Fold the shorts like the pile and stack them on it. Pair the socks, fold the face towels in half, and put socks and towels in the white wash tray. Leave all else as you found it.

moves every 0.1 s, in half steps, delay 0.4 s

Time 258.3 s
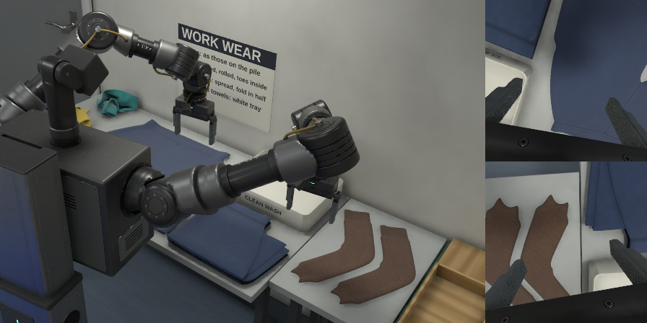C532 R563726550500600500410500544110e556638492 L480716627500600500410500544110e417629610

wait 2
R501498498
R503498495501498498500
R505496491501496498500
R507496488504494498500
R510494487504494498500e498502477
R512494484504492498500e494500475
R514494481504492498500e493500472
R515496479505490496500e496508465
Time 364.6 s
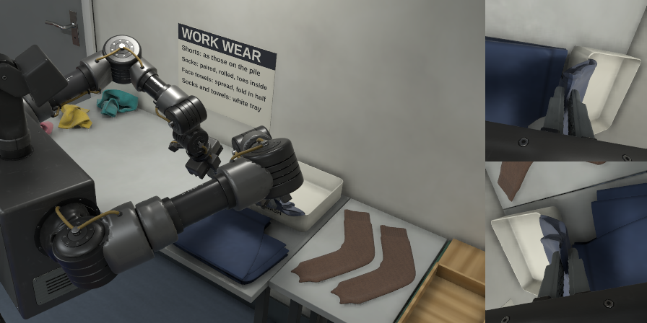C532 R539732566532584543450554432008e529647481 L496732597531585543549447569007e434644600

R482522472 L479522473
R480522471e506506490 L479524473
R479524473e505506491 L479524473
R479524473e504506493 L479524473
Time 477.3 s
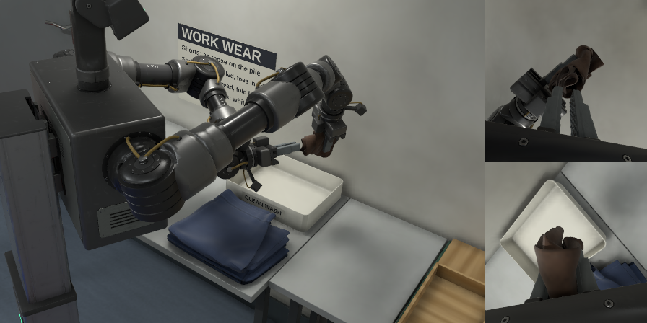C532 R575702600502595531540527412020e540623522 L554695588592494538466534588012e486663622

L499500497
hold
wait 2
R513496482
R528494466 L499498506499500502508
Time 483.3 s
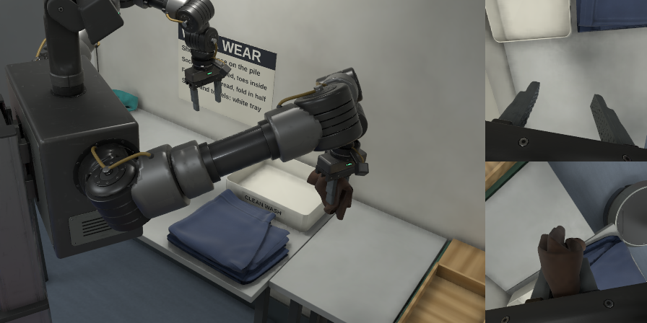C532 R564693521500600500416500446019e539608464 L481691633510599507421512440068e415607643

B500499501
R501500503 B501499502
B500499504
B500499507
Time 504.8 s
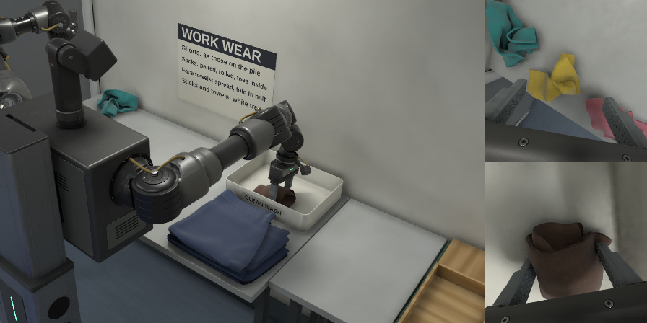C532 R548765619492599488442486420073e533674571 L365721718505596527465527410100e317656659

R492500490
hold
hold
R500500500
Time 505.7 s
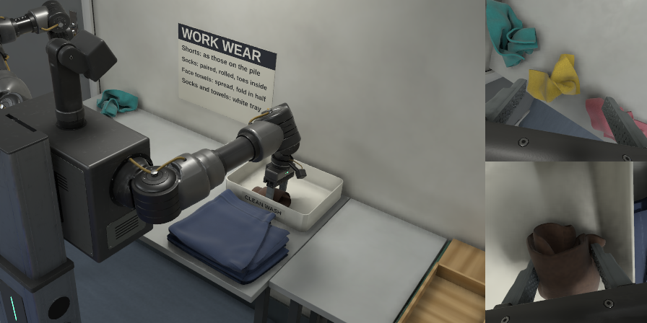C532 R545765615492599488442486420064e537672567 L365721718505596527465527410100e317656659

R505444508508500495500e509452482
R501436506509500494500
R497430505509500494500
R490428505509500494500
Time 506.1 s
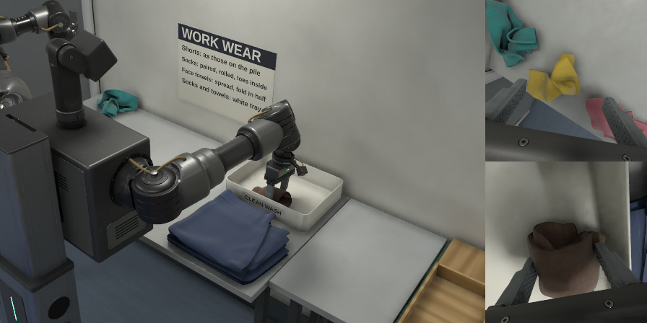C532 R546761616492599489442487420074e537668566 L365721718505596527465527410100e317656659

R483424504508500495500
R472418504508500495500
R473430502505500496500e493444481
R484462499e490460489
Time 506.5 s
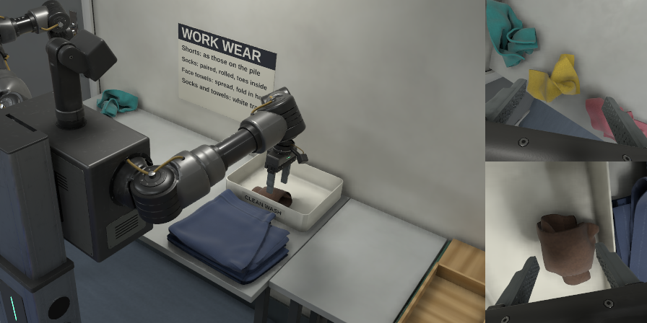C532 R545746617497600496442495419074e539658562 L365721718505596527465527410100e317655659

R496490500500500500500e494486499
hold
hold
hold
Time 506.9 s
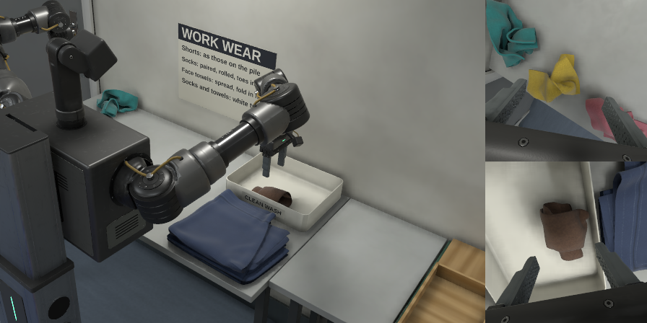C532 R541734618500600500442500419074e538648558 L365721718505596527465527410100e317655659

hold
hold
R498500499
hold
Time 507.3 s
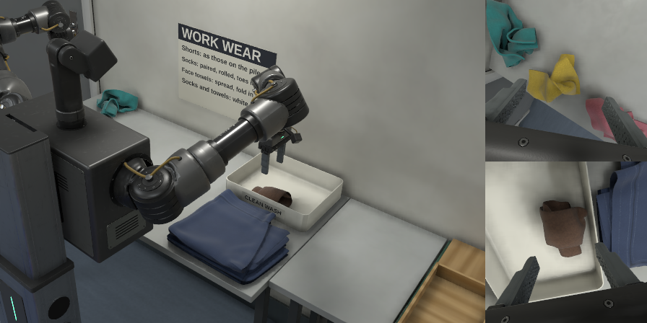C532 R541733618500600500442500419074e538648558 L365721718505596527465527410100e317656659

hold
R500498500
hold
L500500500500494500497
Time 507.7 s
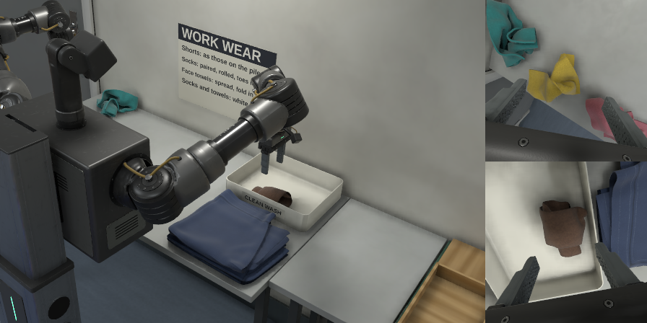C532 R541733618500600500442499419074e538648558 L365721718505596527465527410100e317656659

L502502508500470493500
L504506517501444487496
L507508523503426480500
L509508524502420478497
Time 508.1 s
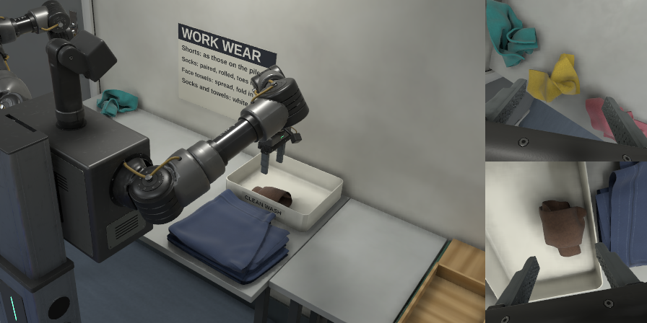C532 R541733618500600500442500419074e538648558 L365721718505596527468527409097e317656660

L507508523502422478500
L505508522504424479496e514500508
L505510522504424479500e514500508
L508510521505422477497e515502509
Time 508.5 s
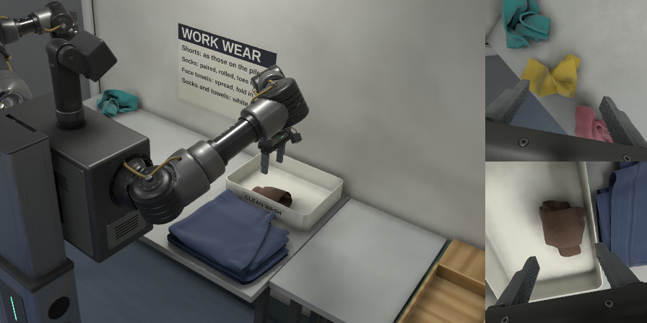C532 R541733618500600500442500419074e538648558 L367722722503595530518529406090e320656661

L508510521504422474500e515504509
L508510521506426475497e514504508
L505510522506426475500e514504508
L506510520506426475496
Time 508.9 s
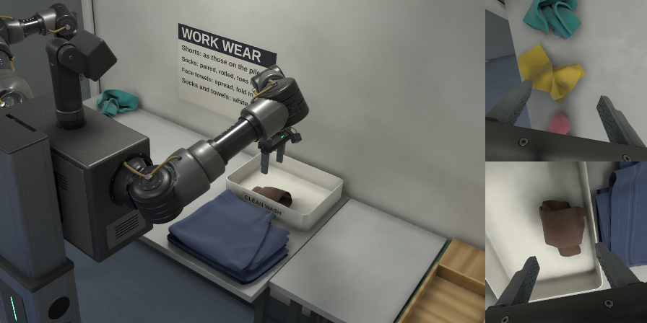C532 R541733618500600500442500419074e538648558 L368724727501594534567525430083e323657663

L508510521505424473500
L508510521508424472497
L508512521508424472500
L507512519508426472496
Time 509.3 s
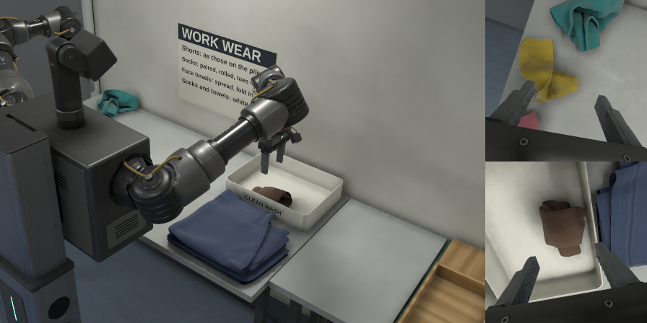C532 R541733618500600500442500419074e538648558 L369726731499593537596512473076e326657665

L509512520507426469500
L507512519507426469497e515504507
L507514519509426470500
L507514519509426470496
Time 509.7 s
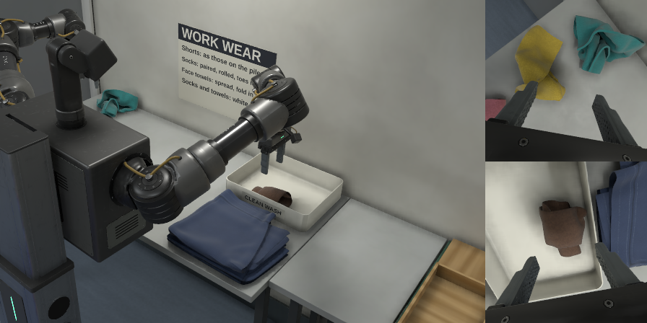C532 R541733618500600500442500419074e538648558 L370729735497592540598496518069e329660667

L507514519510426469500
L507514519511426467497
L507514519511428467500
L508514517509428466496
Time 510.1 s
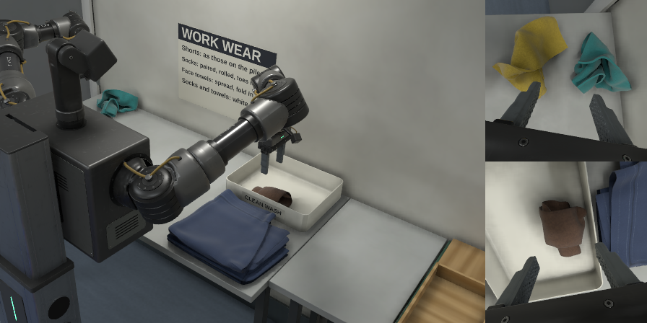C532 R541733618500600500442500419074e538648558 L372731739494590543574475562062e332661669

L508514517510428464500
L508516517513428463497
L507518516513428463500e511510505
L507516516512430465496
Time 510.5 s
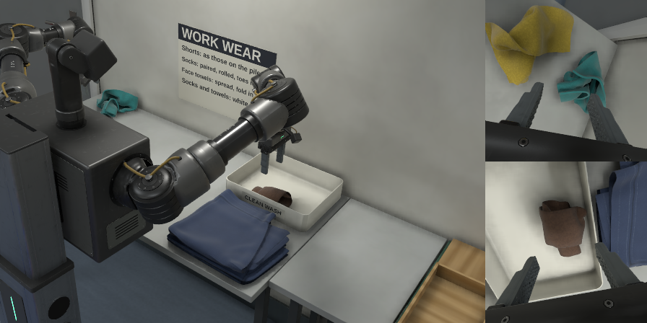C532 R541733618500600500442500419074e538648558 L374735743492588546522456587055e335664670

L508516517511430462500
L508516517511430462497
L507518516512430461500
L506516513513436463500
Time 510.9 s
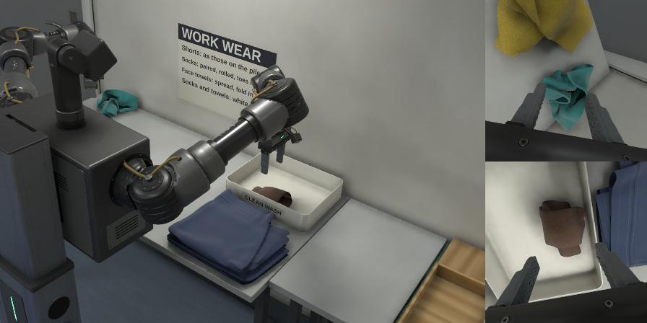C532 R541733618500600500442500419074e538648558 L375738746490586550468450580048e337667672

L505512508509458477500
hold
L500500500501498498500
L498498499
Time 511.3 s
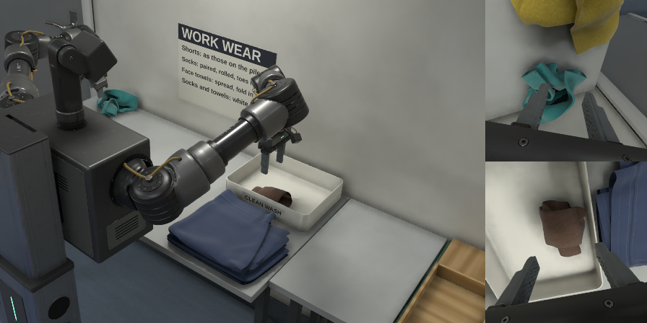C532 R541733618500600500442500419074e538648558 L376741749489585552429457555045e340671673

hold
L501508506505498496496
L498524515512492488500
L495536523519488484493
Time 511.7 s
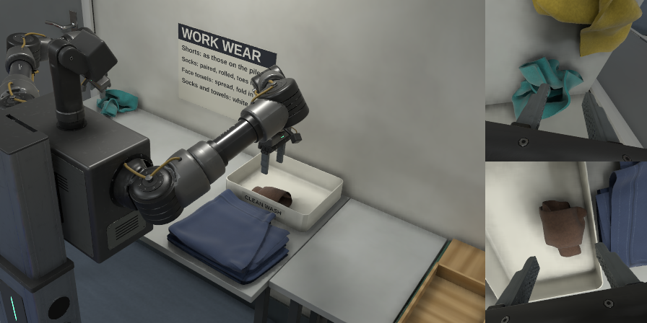C532 R541733618500600500442500419074e538648558 L376742749488584552423459549045e340672673

L493540526521488480500
L494540525523488481496
L494538525523488481500
L495530520519490484500
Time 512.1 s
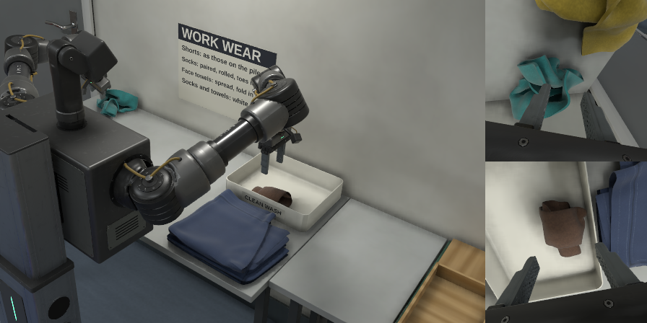C532 R541733618500600500442500419074e538648558 L376746753492580559417461541038e338675673

L497516512
hold
hold
hold
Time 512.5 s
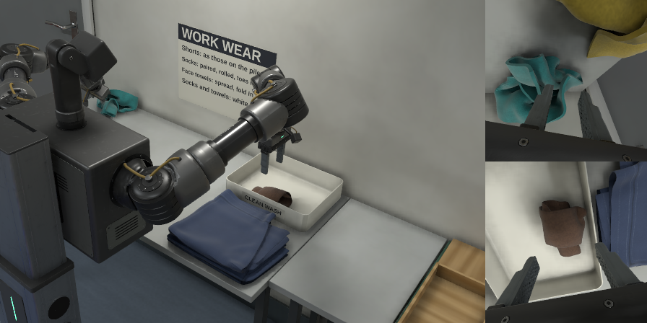C532 R541733618500600500442500419074e538648558 L375753757495573568411466530034e333681671

hold
L497516512500500500497e511500505
L495530527500500500496
L494542536
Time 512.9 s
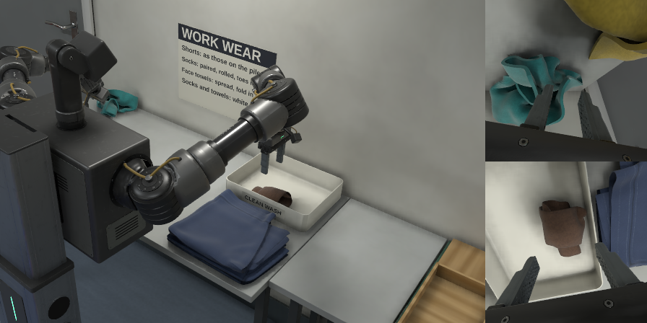C532 R541733618500600500442500419074e538648558 L375753757496572569410467529034e332682671

L497540536
L497526524
hold
hold
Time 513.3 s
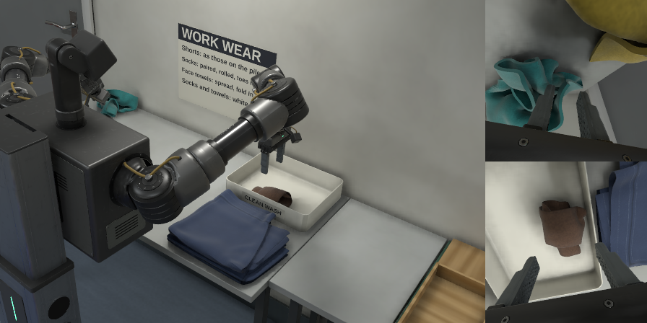C532 R541733618500600500442500419074e538648558 L374759762496572569410467529030e336684672

L499498497500500500470
hold
hold
hold
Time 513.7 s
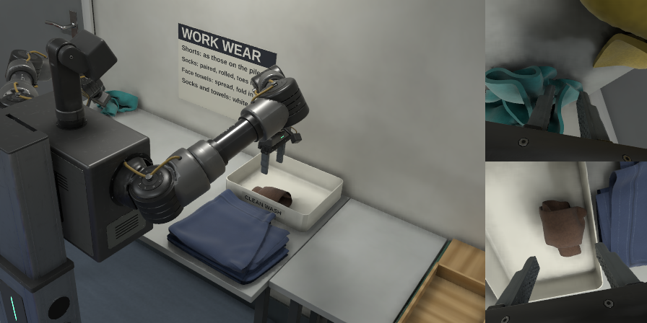C532 R541733618500600500442500419074e538648558 L374762765496572569410467529030e339686673

hold
hold
hold
hold
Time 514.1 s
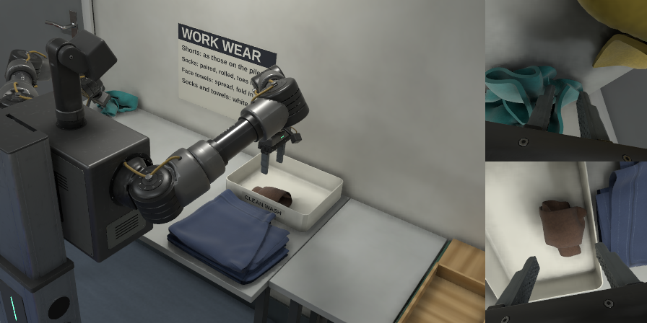C532 R541733618500600500442500419074e538648558 L374762765496572569410467529030e339686673

hold
hold
hold
R487500499507504504500 L505466496
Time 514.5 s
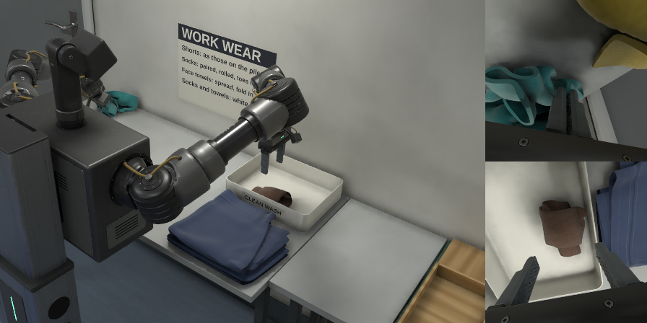C532 R541733618500600500442500419074e538648558 L374762765496572569410467529003e339686673

R476498497514506511500 L508432491
R468498494519508514500 L514408485
R469496493519508514500 L519412481499502502500
R467496496518508513500 L524418480497508505500e497458498
R468496499519508514497 L527424479492516509500e503454499
R468498499518508516497 L534428472490520513500e511454502
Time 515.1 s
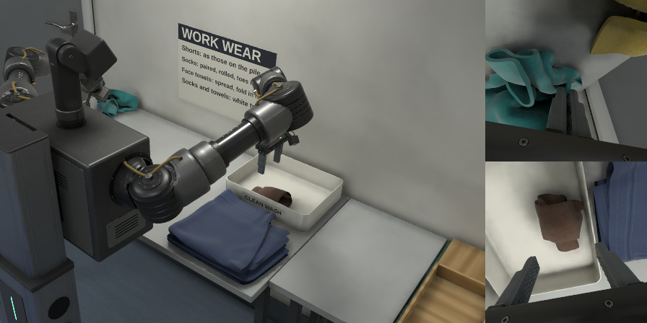C532 R536733617493599509438503421074e543649552 L376749762496572569410467529003e336681672

R468498494518506516500 L543426465489520514500
R468496494518506516500 L548426459489522514500
R467496496518508513500 L548430459489522514500
R468496499518508513500 L550434458489522514500
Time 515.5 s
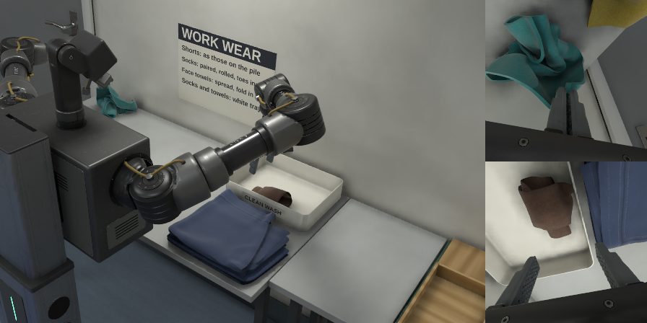C532 R530732617486597520434506425072e550653543 L380736759498575567415464538003e336673672

R468496499519508514500 L551438456489522514500
R469496497518506516500 L554440454491524511500e530446497
R468496494518506516497 L556440450492526509500e524436491
R470494496518508513500 L551440447495526509500e517434487
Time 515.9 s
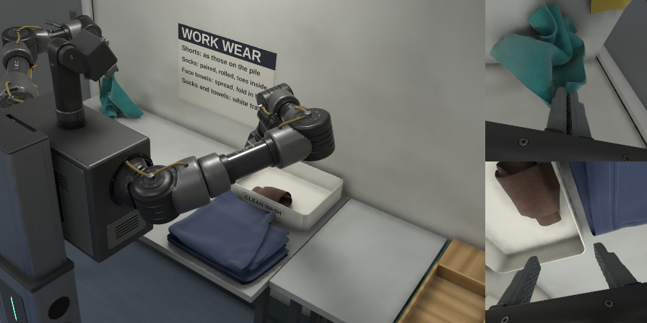C532 R523732616478591534429509430071e555658535 L391721750501579561427459554003e340665672

R467494496519508514500 L552442443495528509500e519430484
R467494496518508516500 L549446439495528509500e517428480
R470496496518506516500 L550446437492528509500e519430477
R470494496519506514500 L554448432492528509500e520442479
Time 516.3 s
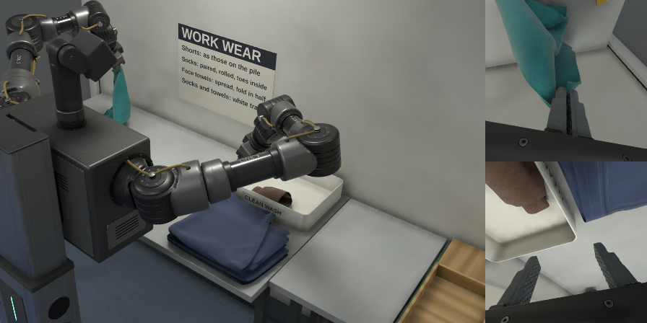C532 R517731616471584546425510435068e559663527 L401709740505582557440457568003e345654671

R470496496519508514500 L555450430493528507500e522442476
R469494497518508513497 L553454429495528509500e522444476
R470494496517508515500 L551456428495528509500e525438471
R470492496519506514500 L552460427493530507500e527444472
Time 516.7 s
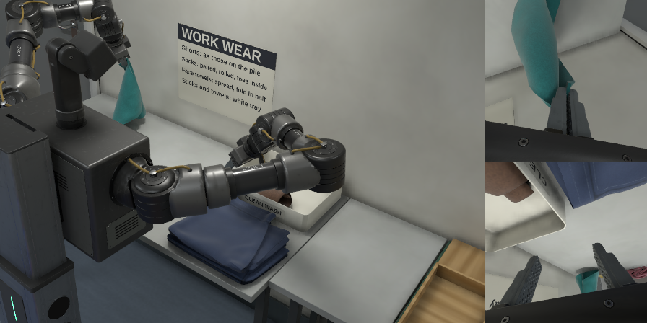C532 R512730615466575556421510439068e562670520 L410700729510585552455457578003e349640667

R470494496519508514497 L554464428493530507500
R470494496519508514500 L554468428496532510500
R470494496518508513500 L554472428498534511500e532462478
R472494497518506513500 L554472428500536512500e535460474
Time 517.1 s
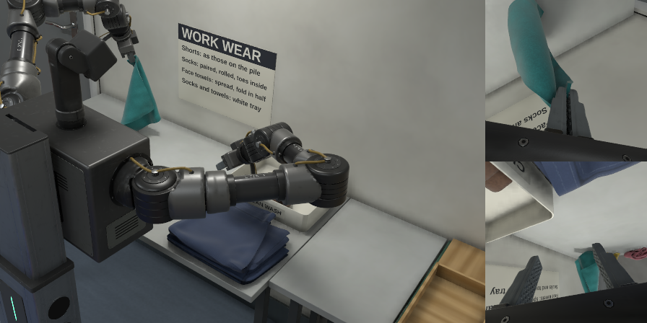C532 R505729614462563568417509445065e563676514 L422690713516587546475458587003e354629662

R470492496519506514500 L556470424500536512500e537462474
R471494494518506516500 L557472422500536512500e539468475
R471494494518508516497 L557476422500536512500e541468476
R470494496519508514500 L555478421500536512500
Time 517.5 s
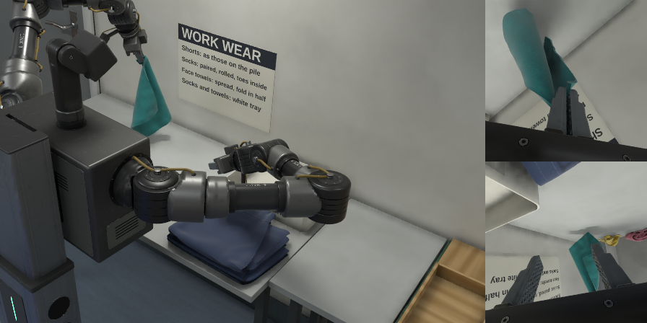C532 R500728613461552576414508450065e563684510 L431685701519589542496458591003e359621657

R470494496519508514500 L556478417500536512500
R471494494519506514500 L556480417502536513500e546460456
R471492494519506514500 L558484414502536513500e548458449
R472492492519508514500 L558486414502536513500e550464453
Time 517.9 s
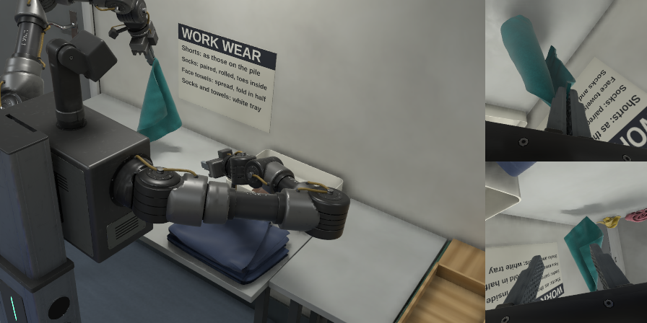C532 R494726612461538584411505456062e563693506 L443680685521590537521459589003e367615652

R474492493518508513500 L553488418500534512500e547478466
R482496498511506509500 L534494448499524506500e531488479
L514498478
hold
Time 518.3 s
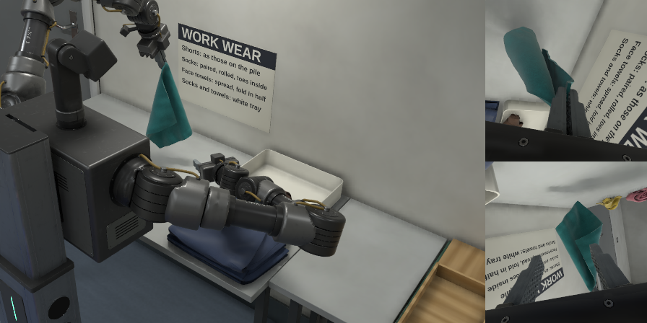C532 R488725611462523589408502460062e560704504 L454677669522592533545461580003e377608644

hold
hold
hold
hold
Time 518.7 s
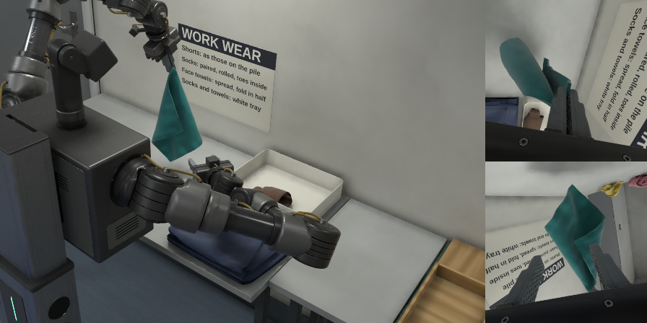C532 R486725611463518591407500463062e559710504 L459676662522593530554462575003e381606641

R503500499
hold
hold
hold
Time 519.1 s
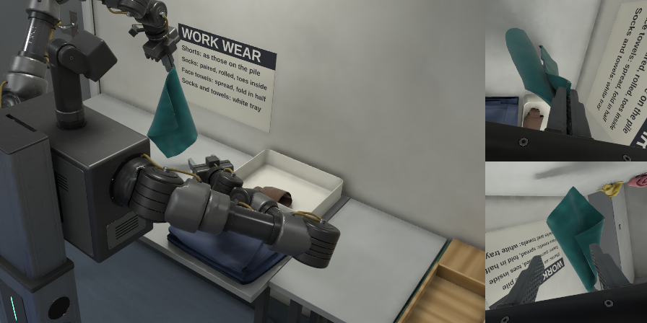C532 R486725611463518591407500463062e559710503 L459676662522593530554462575003e381606641

hold
hold
hold
hold
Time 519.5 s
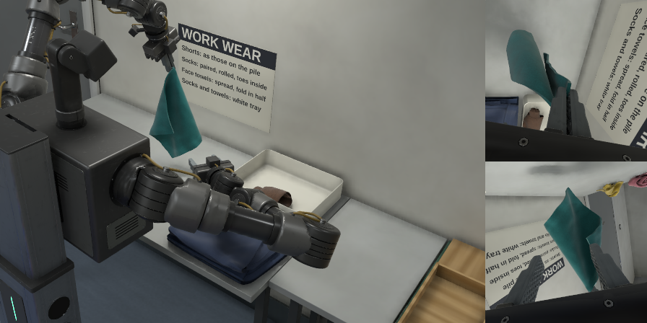C532 R487725611463518591407500463062e559709503 L459676662522593530554462575003e381606641

hold
hold
hold
hold
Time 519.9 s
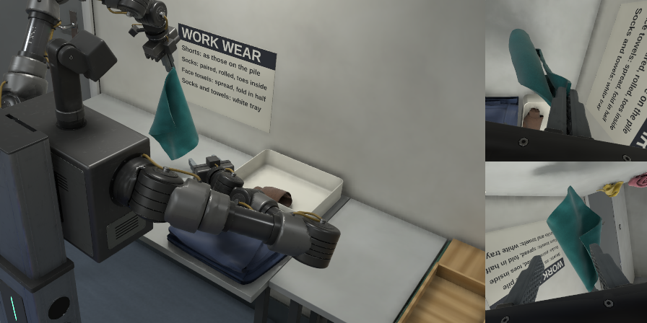C532 R487725611463518591407500463062e559709503 L459676662522593530554462575003e381606641

hold
hold
hold
hold
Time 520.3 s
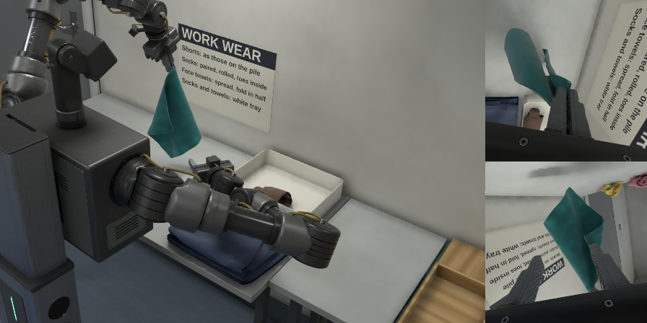C532 R487725611463518591407500463062e559709503 L459676662522593530554462575003e381606641

hold
hold
hold
hold
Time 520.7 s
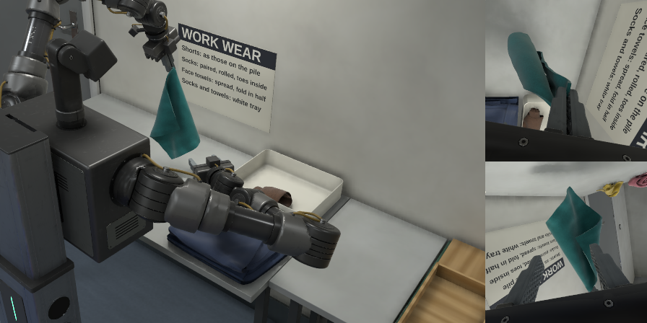C532 R487725611463518591407500463062e559709503 L459676662522593530554462575003e381606641

hold
hold
hold
hold
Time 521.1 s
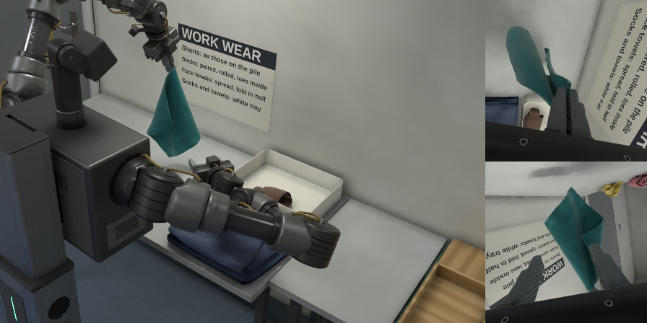C532 R487725611463518591407500463062e559709503 L459676662522593530554462575003e381606641

hold
hold
hold
hold
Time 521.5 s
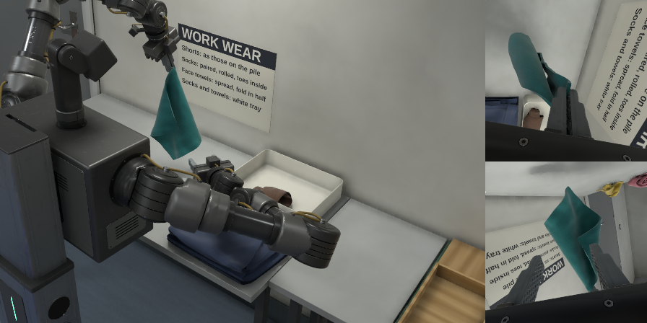C532 R487725611463518591407500463062e559709503 L459676662522593530554462575003e381606641

hold
hold
hold
hold
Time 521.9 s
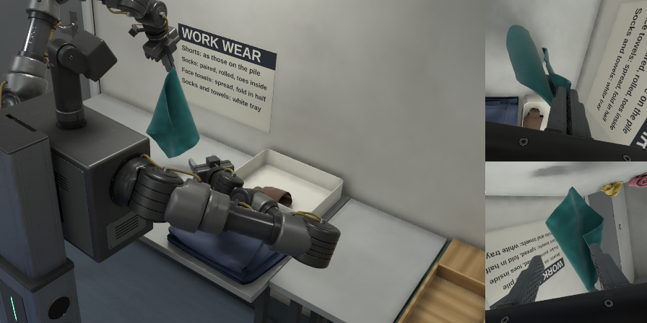C532 R487725611463518591407500463062e559709503 L459676662522593530554462575003e381606641

hold
hold
hold
hold
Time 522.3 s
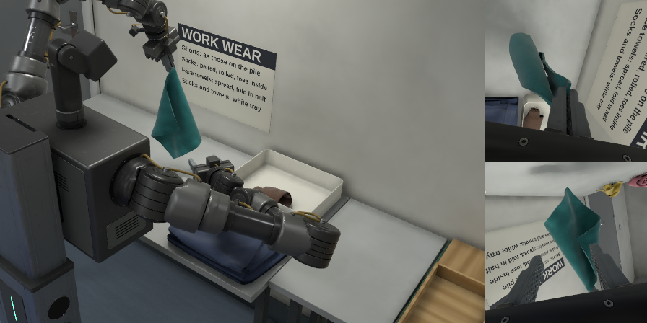C532 R487725611463518591407500463062e559709503 L459676662522593530554462575003e381606641

hold
hold
hold
hold
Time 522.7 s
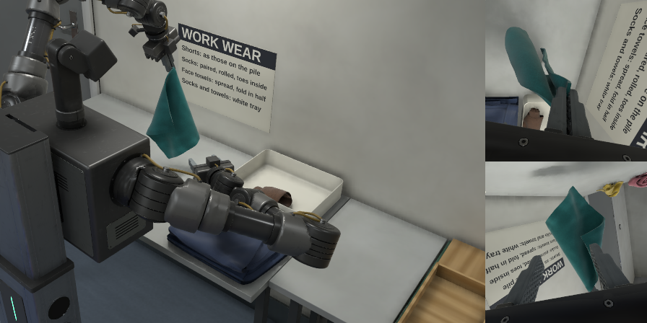C532 R487725611463518591407500463062e559709503 L459676662522593530554462575003e381606641

hold
hold
hold
hold
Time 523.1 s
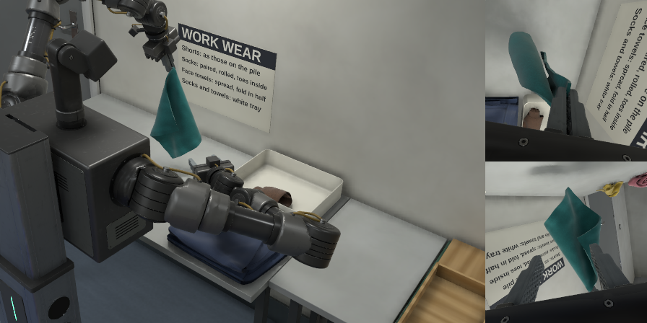C532 R487725611463518591407500463062e559709503 L459676662522593530554462575003e381606641

hold
hold
hold
hold
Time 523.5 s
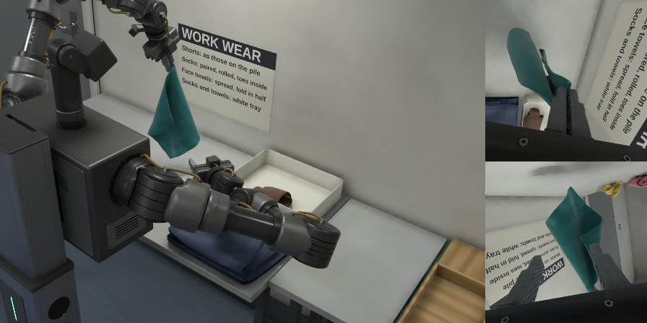C532 R487725611463518591407500463062e559709503 L459676662522593530554462575003e381606641

hold
hold
hold
hold
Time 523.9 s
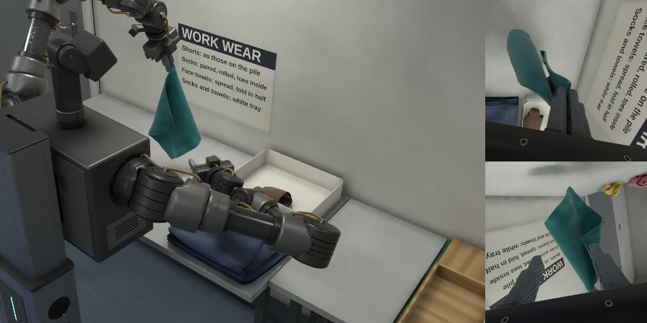C532 R487725611463518591407500463062e559709503 L459676662522593530554462575003e381606641

hold
hold
hold
hold
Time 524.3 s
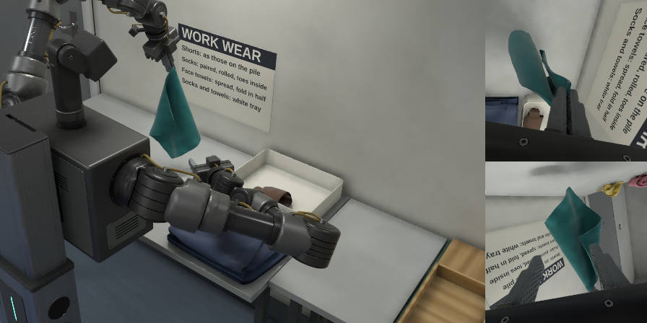C532 R487725611463518591407500463062e559709503 L459676662522593530554462575003e381606641

hold
hold
hold
hold
